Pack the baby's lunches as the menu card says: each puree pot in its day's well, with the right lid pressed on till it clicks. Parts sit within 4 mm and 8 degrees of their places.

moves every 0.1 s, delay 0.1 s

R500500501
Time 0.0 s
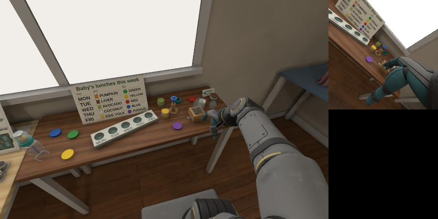C543 R547616348500600500477500597080t513490603i520589604m505590605e534553249

hold
Ri501500500
Rm501500500
Ri502500500m502500500
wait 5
B503497500
B509491501
B519481503
B528472505
B536464506
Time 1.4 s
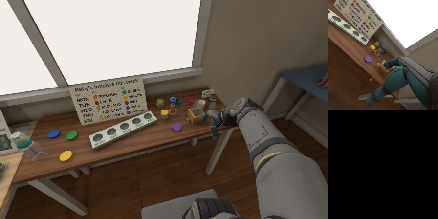C543 R547616347500600500477500597080t513490603i520589604m505590605e536552250

B541459507
B545455507
B547454507
B546455507
B543458507
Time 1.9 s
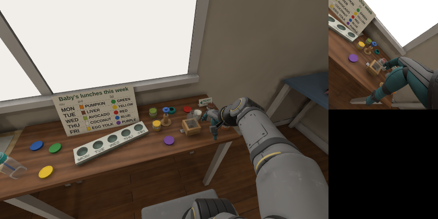C543 R549614348500600500477500597080t513490603i520589604m505590605e537551250

B538462506
B531469505
B522477504
B513487502
hold
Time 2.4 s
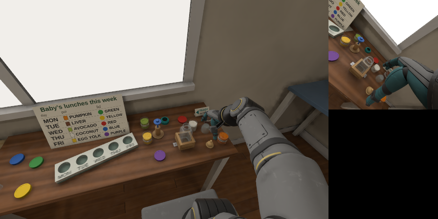C544 R546616343500600500476500597080t513490603i520589604m505590605e534552244

hold
hold
hold
hold
R500495509500497500500
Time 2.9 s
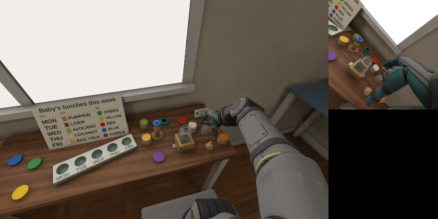C543 R545616342500600500477500597080t513490603i520589604m505590605e534552244

R499492518500494500500
R498498534500490500500
R497510546500488500500t500502501i500495501m500497500
R496525552500488500500t500508501i500493501m500492500
R496535553500489500500t500512501i500493501m500488500
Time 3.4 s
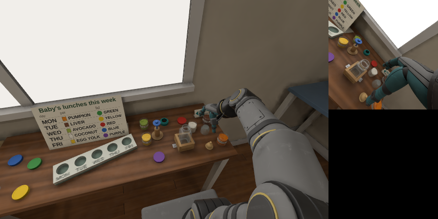C543 R545615351500600500467500594080t513490603i520587605m505589605e535550255

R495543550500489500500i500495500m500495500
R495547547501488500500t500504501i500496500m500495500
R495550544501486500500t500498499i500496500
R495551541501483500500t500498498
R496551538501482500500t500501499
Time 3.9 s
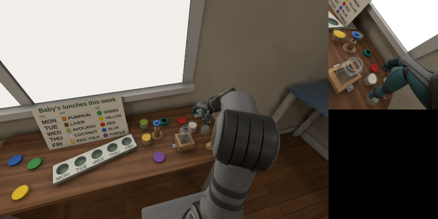C543 R542634377500600499450501586065t513500605i520578605m505578605e532553291

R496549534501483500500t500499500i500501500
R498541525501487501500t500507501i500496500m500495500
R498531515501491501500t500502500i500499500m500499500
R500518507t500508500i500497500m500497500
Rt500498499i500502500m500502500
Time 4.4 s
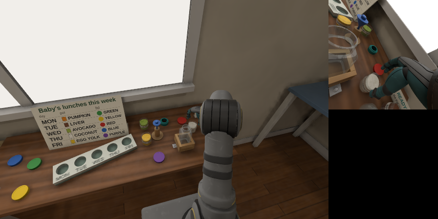C543 R541653390500600499431501573059t513503605i520575606m505575605e533566313

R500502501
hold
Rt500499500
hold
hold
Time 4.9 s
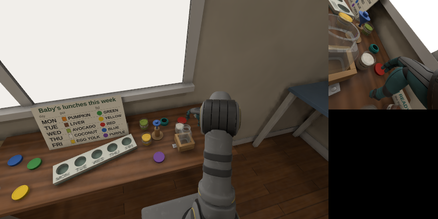C543 R541655391500600499430500572062t513502604i520577606m505576605e534567314

hold
hold
R498493499501495499500
R495486499501490499500
R492483498501484500500
R489486498500481500500
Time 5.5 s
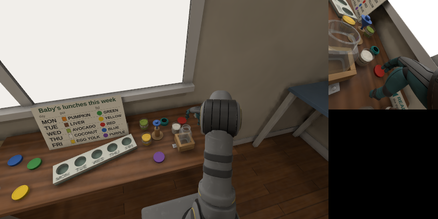C543 R540653391501600501425500567061t513502604i520577606m505576605e534567314

R486490498499478500500
R483492497499477500500
R478494497500477500500
R474497497500477500500
R471504498500477500500
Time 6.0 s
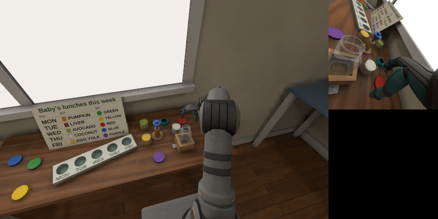C543 R532648390500600501408500539061t513502604i520577606m505576605e534568315

R473510498500477500500
R477513498500477500500
R483514498500478500500
R488513499499482500500
R493511499499487501500
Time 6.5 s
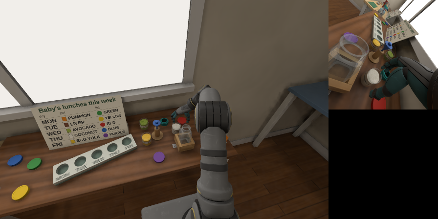C543 R522653389501600501400501505061t513502604i520577606m505576605e532573320

R496507500500493501500
hold
hold
hold
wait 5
R497501499499497499500
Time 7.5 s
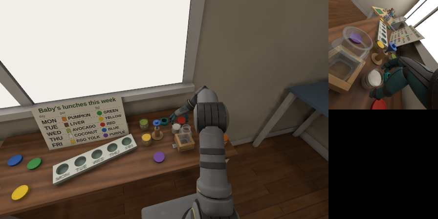C543 R520655389500600501400500496061t513502604i520577606m505576605e532577323

R494503499499494499500
R491505499499492500500
R492507500500492500500
R494512500500494500500
R497516500t500502500i500498500m500498500
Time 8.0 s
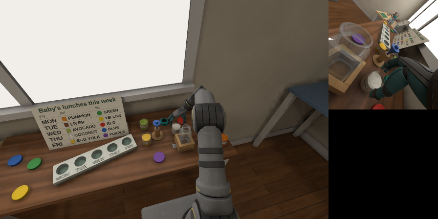C543 R518657388501600500401500488061t513502604i520577606m505576605e531579324

R499517500t500504500i500499500
R501515500t500510500i500496500m500495499
R501510500t500502500i501500500m500499500
Rt500498500i500499500
hold
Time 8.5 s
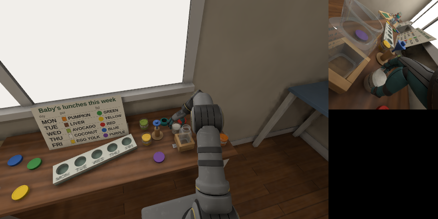C543 R517664388501600500401501486053t513508605i520574606m505573605e531582326

Rt500503500i500498500m500497500
Ri500496500m500495500
Rt500505500i500496500m500495500
Rt500504500i500496500m500495500
Rt500499500i500496500m501500500
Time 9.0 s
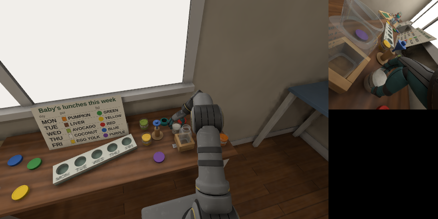C543 R517664388501600500401501486048t513509605i520570606m505570605e531582326

Rt500499500i500496500m500501500
Rt500503500i500499500m500498500
Rt501512499i500497500m500494499
Rt501520497i499493499m500490498
Rt501522497i499491499m500490498
Rt501521496i499489498m500488497
Rt501521496
hold
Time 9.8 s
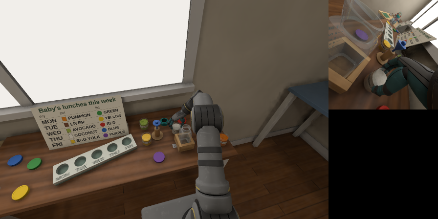C543 R517664388501600500401501486044t513511605i520568605m505568605e531582326

hold
R498486500500503501500
R495471499500507501500
R490453498500513501500
R486444497500517500500
R482439496500520500500e488463467
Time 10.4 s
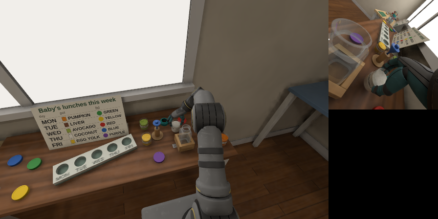C543 R516656388500600500400500493044t513511605i520568605m506568605e531577323

R478439494500522500500
R475441491500522500500
R471444488500523501500
R466449483500522501500
R461454479500523501500
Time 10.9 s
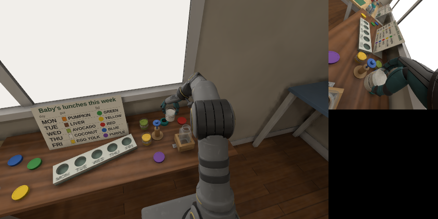C543 R506630385500600500403500525044t513511605i520568605m506568605e526561307

R455464474499522500500
R450475471499522500500
R446489471499522500500
R444501472500523500500
R444512475500523500500
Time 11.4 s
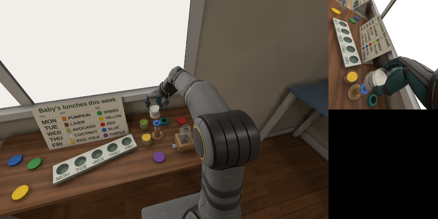C543 R486616374500600500417500556044t513511605i520568605m506568605e525552287

R444520477500523501500
R446527480500523501500
R447532482500523501500
R448535485500523501500
R449538486500523501500
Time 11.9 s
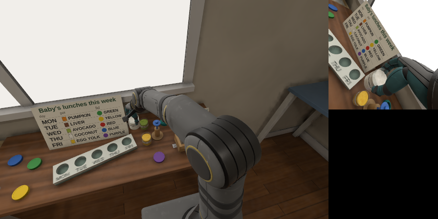C544 R462624359500600499442501581044t513511605i520568605m506568605e520551278

R450540487501522500500
R451542488501522500500e442524496
R455543490501521500500
R460542492501520501500
R471535494500516500500
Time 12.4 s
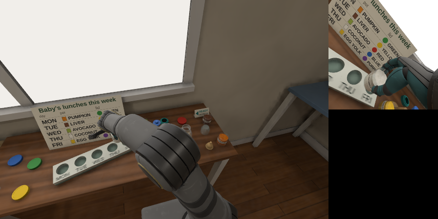C543 R440643358500600500471500596044t513511605i520568605m506568605e499560284

R481526497500511501500
R491515499
R497507500
hold
hold
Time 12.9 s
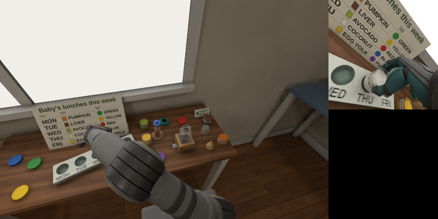C543 R432654356500600500486500599044t513511605i520568605m506568605e487569282

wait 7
R501499501
hold
hold
R502500501
R502502502
R502503502
R501505502
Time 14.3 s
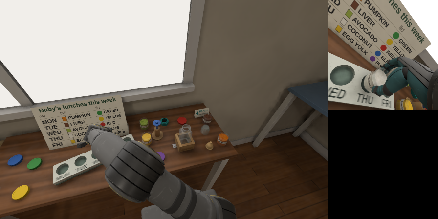C543 R432655357499600500486500599044t513511605i520568605m506568605e487569283

R501505501
R501506501
R502505500
R501505500
R501505500
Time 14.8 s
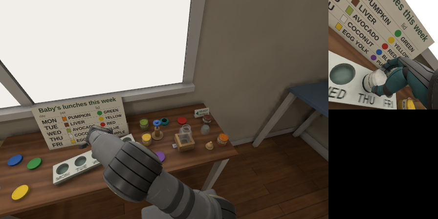C543 R432657357499600500486500599044t513511605i520568605m506568605e486570283

R501506501
R501506501
R501506500
R501505500
R501505500t502522496
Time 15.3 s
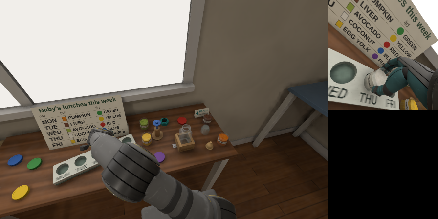C543 R432660357499600500486500599044t513511605i520568605m506568605e485571283

R501504501
hold
hold
hold
Rt501511499i499495500m500494500
Rt499500500i500499500m500499500
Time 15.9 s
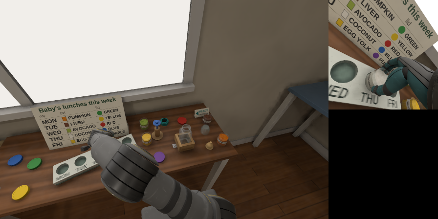C544 R432660353499600500486500599044t514511605i520568605m506568605e484571278

Rt500499500i500501500m500501500
Rt500499500i500501500m500502500
Rt500499500i500502500m500502500
R501500500t500498500i500503500m500503500
Rt500496500i500504500m500504500
Ri500502500m500502500
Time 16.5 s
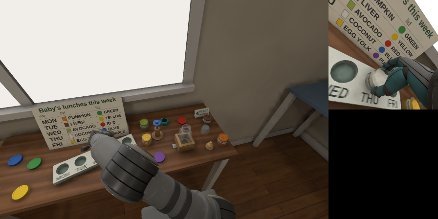C543 R432661357499600500486500599051t513508605i521571605m506572605e484572283

Rt499498500
Ri499500500
R502494502500501499500t499496500i499504500m500503500
R505483504t500497500
R513475511500504499500
R525472521500507500500
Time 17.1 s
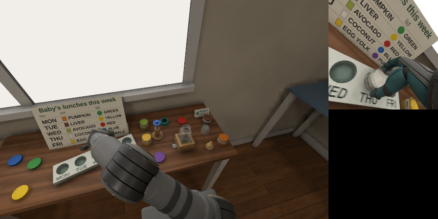C543 R433660357500600500486500599060t513503605i520576605m506575605e485571283

R535475531500511500500
R540478538500515500500
R542483542500518500500
R542489545500519500500
R542495546500519500500
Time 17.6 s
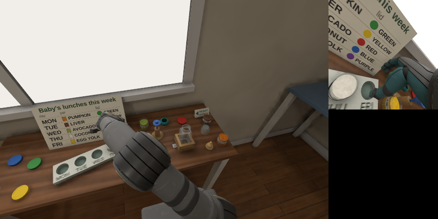C544 R446648366500600500504500600061t513503605i520577605m506576605e490566283

R542501547500518499500
R540507545500517499500
R538512543501515500500
R531515535501512500500
R523516524501509500500
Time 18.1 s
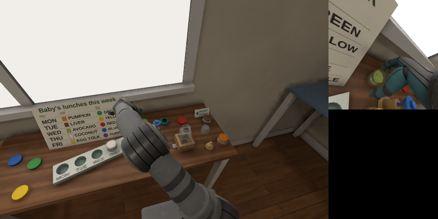C543 R463650390501600499530500595061t513503605i520577605m506576605e490574299

R513513513
R506508506
hold
hold
hold
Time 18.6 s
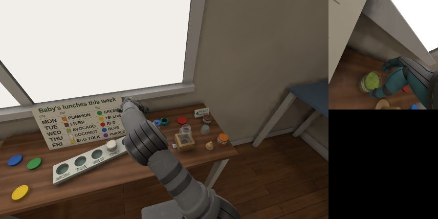C543 R469655396501600500537500593061t513503605i520577605m506576605e489579304

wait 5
R501509501499500501500
R500519501t500502500i500497500m500498500
R500524501t500503500i500498500
R500521500t500510500i500495500m500495499
R501513500t500501500i500499500m500499500
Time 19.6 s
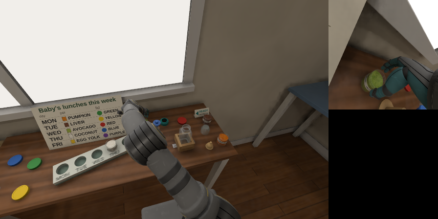C543 R469660397500600499537501593058t513504605i520575605m506575605e488581305

R501506500
hold
Rt500502500i500497500m500497500
Ri500495500m500495500
Rt500503500i500495500m500495500
